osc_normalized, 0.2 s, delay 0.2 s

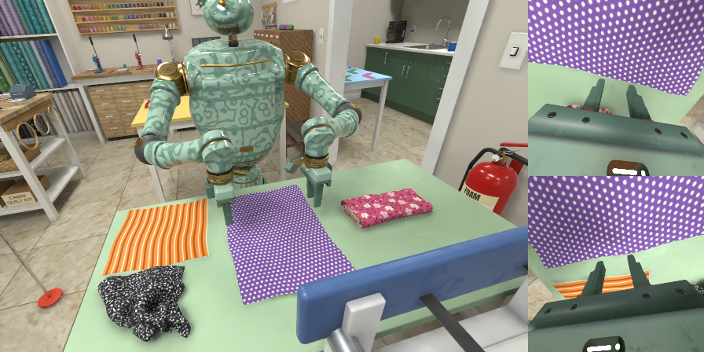R 545 -134 870, -1 1 -100, 100 -2 -1, 40. L 542 131 865, 1 0 -100, -100 1 -1, 40. Base. Camera 1136 -158 1338, -84 19 -51, 25 97 -5

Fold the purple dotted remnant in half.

[0.055, 0.008, -0.114, 0.000, 0.000, 0.000, 0.26, 0.062, -0.026, -0.107, 0.000, 0.000, 0.000, 0.27, 0.000, 0.000, 0.000]
